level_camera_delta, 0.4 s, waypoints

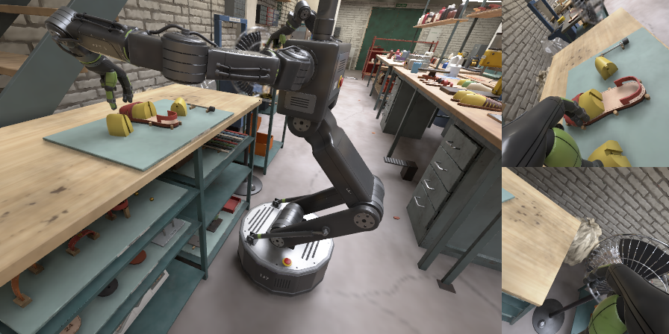R 137 99 1316, 0 100 1, -87 0 49, 83, tips 15 -2 125, 24 96 125, 6 97 125, -10 40 66, -22 39 60. L -393 218 707, 0 100 1, -6 1 -100, 61, tips 15 -10 125, 24 -86 126, 7 -85 126, -10 -40 66, -22 -39 60. Base. Camera 1178, 4 52 85, 100 -7 0

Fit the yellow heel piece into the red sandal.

R500500500500500500501t500500500i500500500m500500500r500500500l500500500 L497510478500495500503t500502500i500500500m500499500r500500500l500500500 B500500500
